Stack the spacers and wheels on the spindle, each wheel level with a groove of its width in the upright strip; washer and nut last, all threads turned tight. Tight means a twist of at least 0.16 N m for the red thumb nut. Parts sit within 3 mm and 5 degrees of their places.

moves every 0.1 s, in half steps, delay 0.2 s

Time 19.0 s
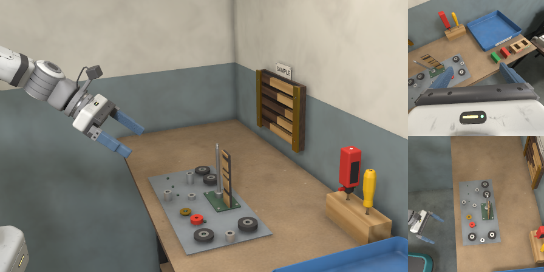C521 R459589475578562495490504401110e345510431

hold
B504500500
B513500500
B525500500
B535500500
B542500500
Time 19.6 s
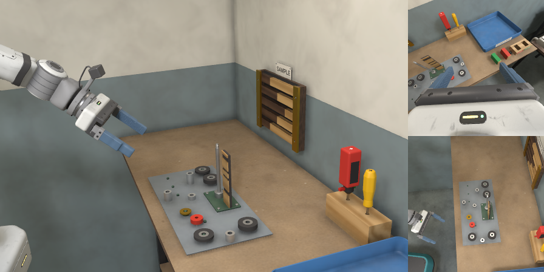C521 R462589476578562495490504401110e347510431

B544500500
B542500500
B536500500
B526500500
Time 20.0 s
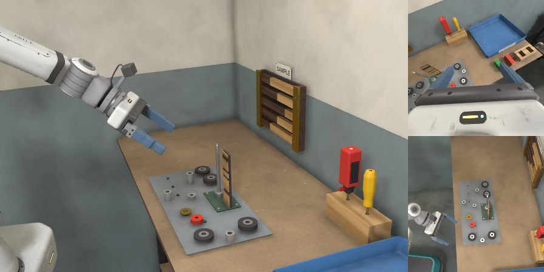C521 R479589478578563495490504401110e363510433

B513500500
hold
hold
hold
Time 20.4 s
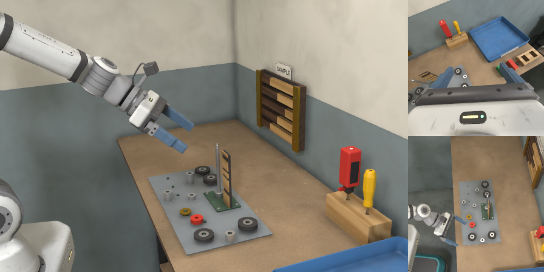C521 R488589479578563495490504401110e373510435

hold
hold
hold
hold
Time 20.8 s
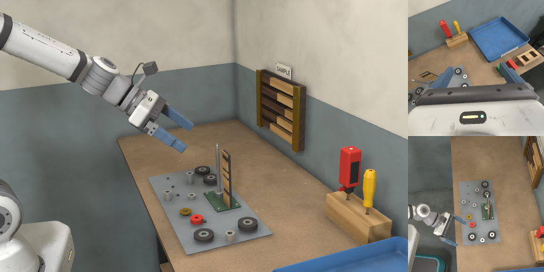C521 R487589479578563495490504401110e374510435

R505520508500500500460
R511542515500500500460
R520568525498500500460
R524582532498502498460
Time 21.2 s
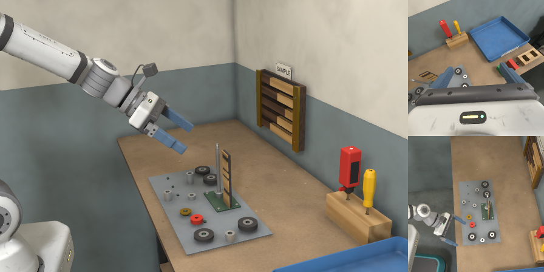C521 R488592480578562495490504401106e374510435

R526594536498502498460
R528598538498502498460
R528600538498500498465
R528598538
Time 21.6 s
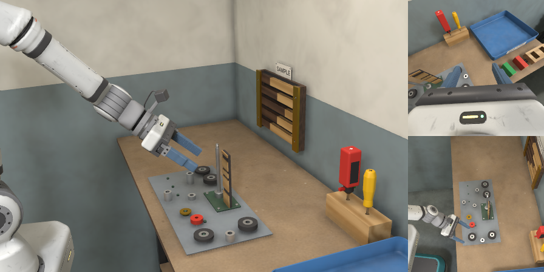C521 R493609486578562493489503401070e390509446

R526598538500502498500
R526598538498502498500
R528598538
R528596536
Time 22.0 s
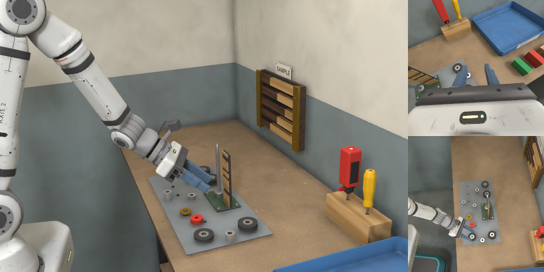C521 R498629494579561492488502401040e410514464

R526592534500502498500
R522584532498502498500
R518570527
R515554521
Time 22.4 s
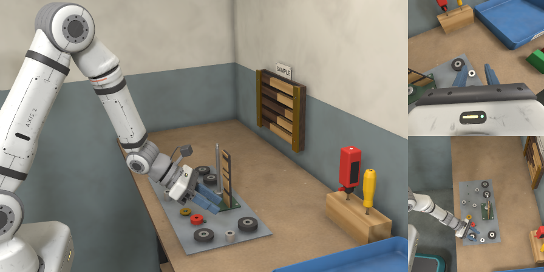C521 R504648501580560490487501401040e427526481

R509536513
R505524508
R504512504
hold
